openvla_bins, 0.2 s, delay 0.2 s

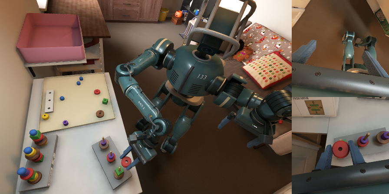R -77 256 562, -65 71 27, -58 -69 44, 39. L 352 149 561, -17 63 76, -80 -54 26, 110. Base. Camera 778, 17 -63 -76

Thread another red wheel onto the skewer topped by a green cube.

123 132 127 128 128 128 67 128 128 128 128 128 128 255 128 128 128
